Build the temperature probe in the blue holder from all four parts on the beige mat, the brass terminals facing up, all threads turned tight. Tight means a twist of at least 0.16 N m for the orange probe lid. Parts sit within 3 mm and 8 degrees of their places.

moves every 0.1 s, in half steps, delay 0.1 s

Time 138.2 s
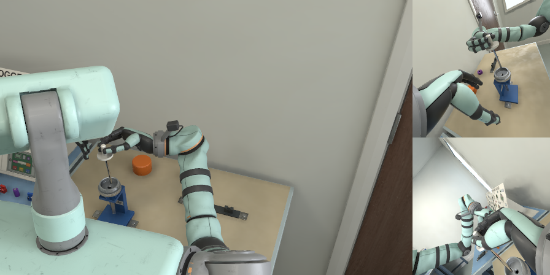C539 R442668452426494433433500574007t513528604i517548605m504547605e502695394 L416687461519594473410505457070t513502605i518419605m504419606e362693414

R501498496502500502500
R499502496505500503500
R500506498505500505500e507498503
R500506498505500505500e510498503
R502506498505500503500e508498503 L502496498
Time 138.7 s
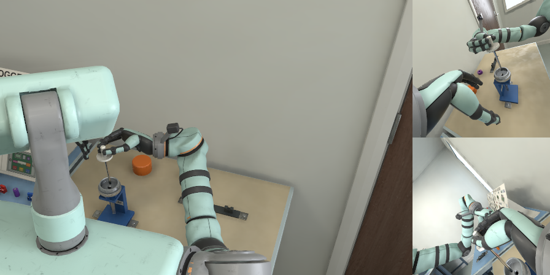C539 R442670452426494433433497574007t513528604i517548605m504547605e503695394 L416687461519594473410505457070t513502605i518419605m504419606e362693414

R502506498e508498503
R502504498e511498504
R502504498e511498504
R502504498e510498503
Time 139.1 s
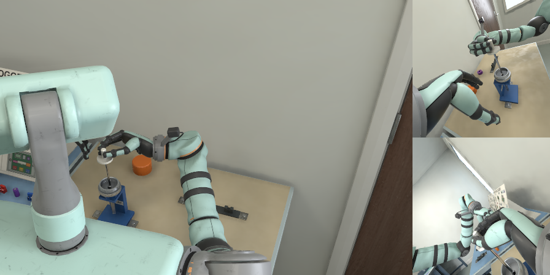C539 R442671452426494433433494574007t513528604i517548605m504547605e505695394 L416687461519594473410505457070t513502605i518419605m504419606e362692414

R502504498e510498503
R501504496e508498503
R501504496e508498503
R502504498e511496504
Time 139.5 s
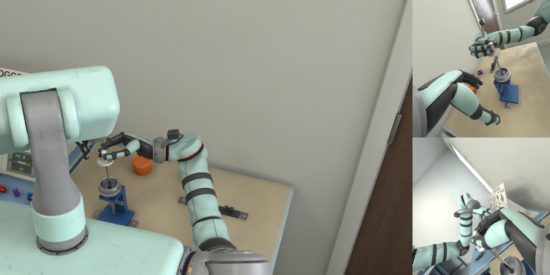C539 R441673452426494433433494574007t513528604i517548605m504547605e507695394 L416687461519594473410505457070t513502605i518419605m504419606e362692414

R502504498e511496504
Re507498503
R501498496
hold
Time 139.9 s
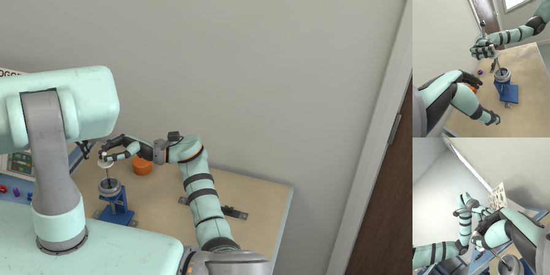C539 R442674452426494433433494574007t513528604i517548605m504547605e509695395 L416687461519594473410505457070t513502605i518419605m504419606e362692414

hold
R502518498e508498503
R502538498e514500500
R502548498e510500499
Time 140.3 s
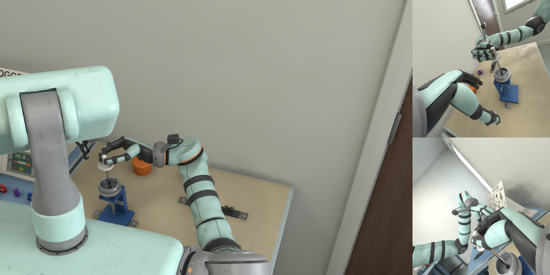C539 R441676452426494433433494574007t513528604i517548605m504547605e510695394 L416687461519594473410505457070t513502605i518419605m504419606e362692414

R502550498e506500501
R502548498e508498503
R502544498e505496503
R502530498
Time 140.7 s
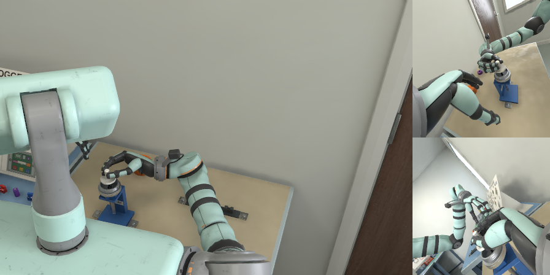C539 R441688452426494433433494574007t513528604i517548605m504547605e512696394 L416687461519594473410505457070t513502605i518419605m504419606e362693414

R501518496
R501508496
hold
hold
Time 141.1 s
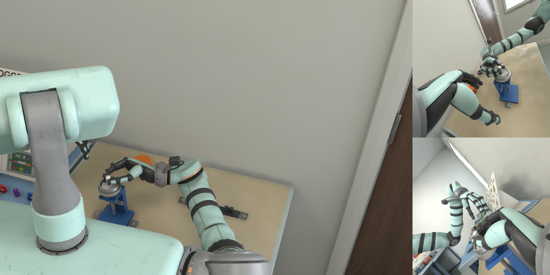C539 R441693452426494433433494574007t513528604i517548605m504547605e512695394 L416687461519594473410505457070t513502605i518419605m504419606e362692414

Rt500507498i500497499m500496498 L518494512504500501500t500503500i500497500m500497500
Rt500502500i500499500m500499500 L535490529507500505500t500504500i500496500m500496500
Rt500499500i500501500m500501500 L549486545509500509500
Rt500499500i500501500m500501500 L563484556513500508500e568484551
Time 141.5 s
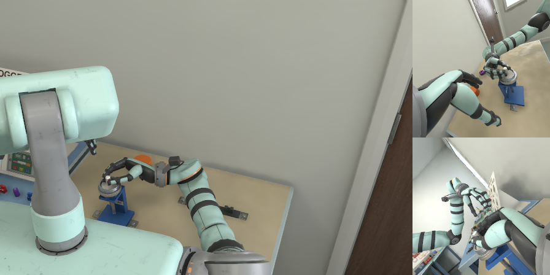C539 R441693452426494433433494574008t513527605i517549605m504548606e512695394 L420686466516596476410504457076t513505604i518416605m504416606e365691417

Rt500498500i500502500m500502500 L567482559515500508500e580484551
Rt500498500i500503500m500503500 L569482561516500510500e582480547
Rt500495500i500506500m500508500 L567482561518500510500e581474541
R502494498t500497500m500509500 L563482556515500508500e578472533
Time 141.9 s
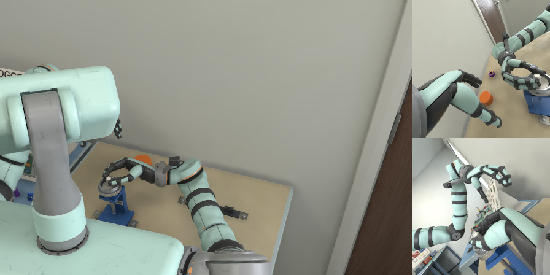C539 R441693452426494433433494574012t513525605i517551605m504549606e512696394 L433684478510598484409502458078t513506604i518415605m504415606e380687428

L551484543513500506500
R501490496m499502500 L537488529511500504500
R502472498 L520492513507500503500
R506458501506500497500
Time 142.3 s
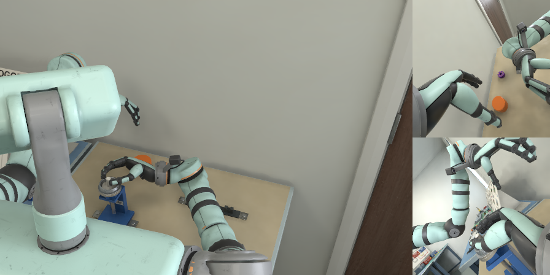C539 R442692452426494433433494574021t513522605i517556605m504558606e512695394 L444681490505600492409501459078t513506604i518415605m504415606e392682434

R525466517518498483500m500499500
R545480534532496469500
R559498542539496462500
R563516545542496457500
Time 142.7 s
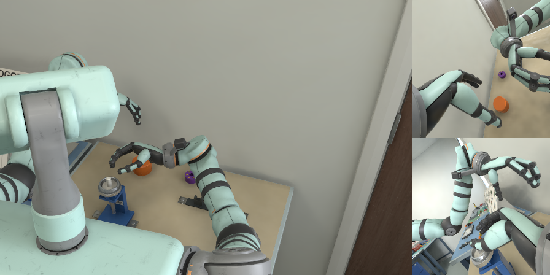C539 R448687457428518433431493572021t513522605i517556605m503556605e517689400 L444681490505600493409501459078t513506604i518415605m504415606e393681434

R563522545544496457500
R561522544546496457500
R559522542544496457500
R559524542544496457500
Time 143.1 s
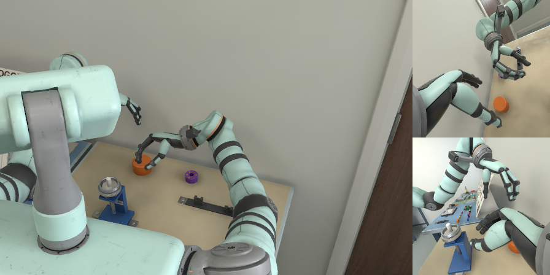C539 R462694468443560444426492567021t513522605i517556605m503556605e526676408 L444681490504600493409501459078t513506604i518415605m504415606e393681434

R559524542544496457500
R561524542544496455500
R558526540544496455500
R556528540544496457500
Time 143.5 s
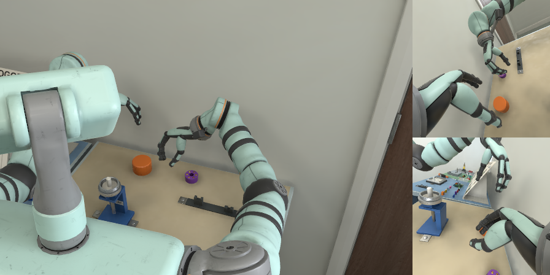C539 R476701479469589467422495562021t513522605i517556605m503556605e530668411 L444681490504600493409501459078t513506604i518415605m504415606e393681434

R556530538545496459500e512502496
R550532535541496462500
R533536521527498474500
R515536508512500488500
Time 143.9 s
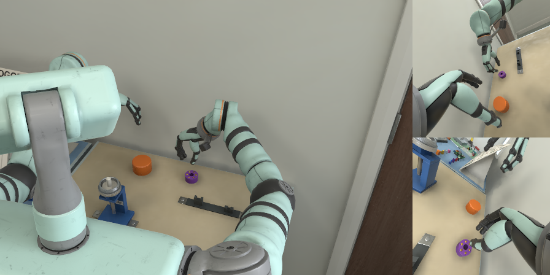C539 R488709489497600496419500559021t513522605i517556605m503556605e534667410 L444681490504600493409501459078t513506604i518415605m504415606e393681434

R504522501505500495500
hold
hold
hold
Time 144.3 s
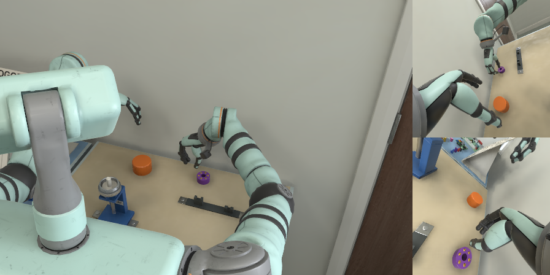C539 R490714490500600500419501559021t513522605i517556605m503556605e533669409 L444681490504600493409501459078t513506604i518415605m504415606e393681434

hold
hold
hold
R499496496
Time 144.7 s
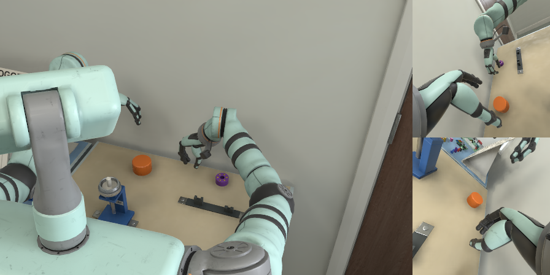C539 R490714490500600500419501559021t513522605i517556605m503556605e533669409 L444681490504600493409501459078t513506604i518415605m504415606e393681434

hold
hold
R525498494500512500500t500498500i500503500m500502500 L509520505502510500500
R553498492500524500500t500492500i500508500m500508500 L516544514504518501500
R573498489502532502500t500487500i500513500m500513500 L527566522507526503500
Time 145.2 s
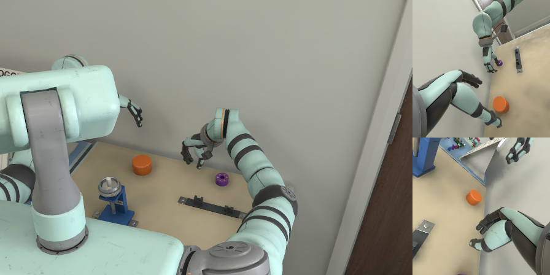C539 R492714489501600500421501562022t513522605i517556605m503557605e535670408 L445683490504600493408501462078t513506604i518415605m504415606e394682434

R581498488502538502500t500483500i500517500m500517500 L532580528508532503500
R571498488500534500500 L532586528508534503500
R555496492500526500500 L528584524508532503500
R530496496500514500500 L516570516507520503500
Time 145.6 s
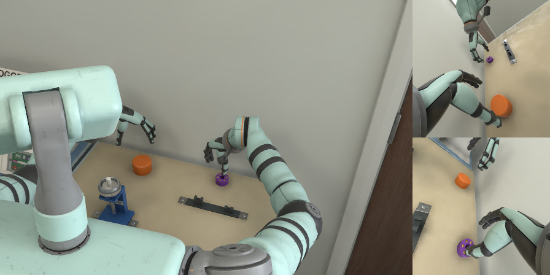C539 R508714488500600500439500580054t513507605i517573605m503573606e546673401 L451700497501600497401501483078t513506604i518415605m504415606e401682434

L507550505504510501500
L502526500504504499500
hold
hold
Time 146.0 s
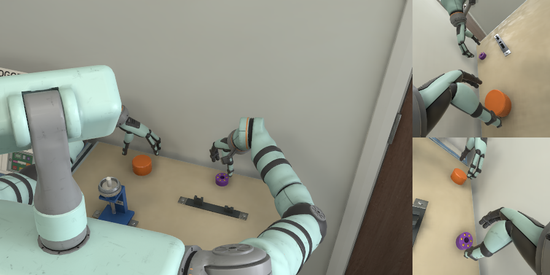C539 R511714487500600500445500583059t513503605i517575605m503575605e549673399 L453713499500600500400500494078t513506604i518415605m504415606e405681434

hold
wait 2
L497496496
L495496497
hold
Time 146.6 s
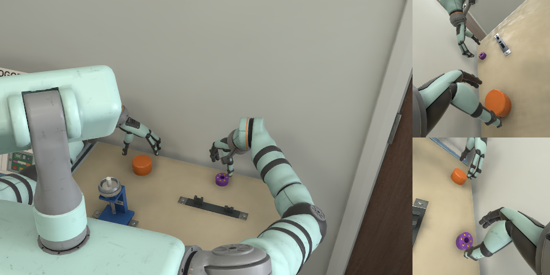C539 R511714487500600500444500583059t513503605i517575605m503575605e548673399 L453713499500600500400500494078t513506604i518415605m504415606e404681434

hold
hold
R500520498t500503500i500495500m500495500
R502542498
R499548496
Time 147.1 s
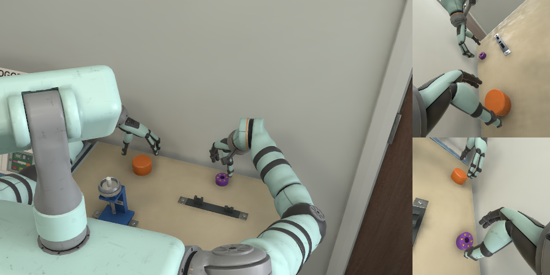C539 R511716488500600500444500583058t513504605i517574605m503575606e548674399 L453712499500600500400500494078t513506604i518415605m504415606e404681434

R499542496t500503500
R500524498i500497500m500499500
Rt500500499i501500500
Rt500501500i500499500
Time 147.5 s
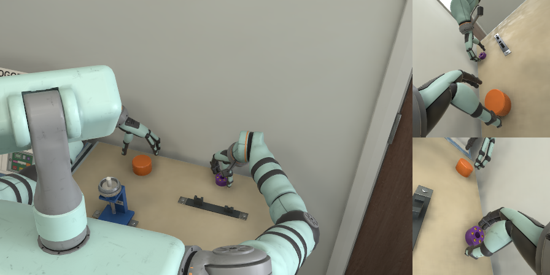C539 R512725487500600500444500583051t513507605i517570605m503570606e545678398 L453712499500600500400500494078t513506604i518415605m504415606e404682434

Ri500501500
Rt500503500i500497500m500497500 L499500496t500497500i500503500m500502500
R500496498498500500500t500508500i500491500m500491500 L499520496t500495500i500505500m500504500
Rt500511500i500488500m500488500 L501540496
Rt500512500i500488500m500487500 L501546496t500499500i500501500m500499500
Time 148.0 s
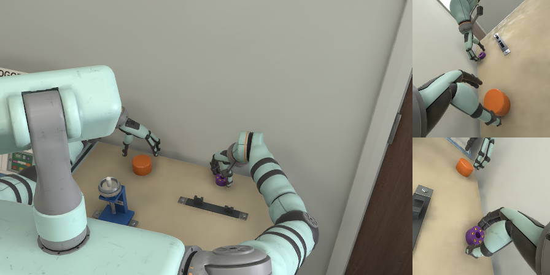C539 R512725487500600500444500583045t513510605i518567605m503567606e545678399 L453715499500600500400500494073t513504605i518418606m504417606e404682433

Rt500511500m500494500 L500540498500498500500t500494501i500503501m500502500
Rt500502499i500498499m500499499 L500522498t500499500i500501500
Rt501509498i500495498m500498498 Lt500496500i500503500m500501499
Rt501515496i499491497m500496497 L497498496t500491500i500506500m500502500
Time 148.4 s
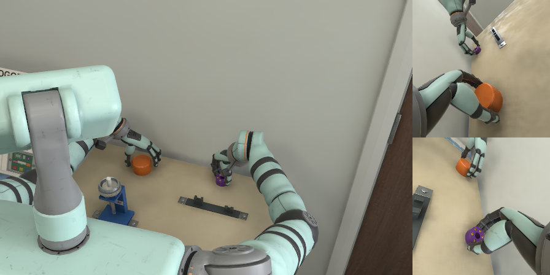C539 R512725488500600499444500583033t513515605i518560606m503559606e545678399 L453723499500600500400500493066t513499605i518421606m504419606e405683432

Rt501518496i499490498m500495498 Lt500502500i500498500m500501500
Ri499489497m500494498 Lm500501500
L499496496
Lt500503499
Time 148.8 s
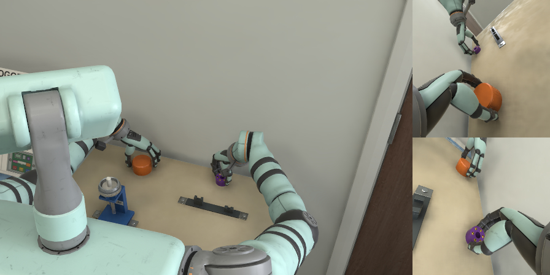C539 R512725487500600499444500583031t513516604i517560605m503559605e545678399 L453724499500600500400500493064t513498605i518422606m504421605e405684432

R497492496m501494499
R497470496500498498500
R493448493500492498500
R471432484500476500500
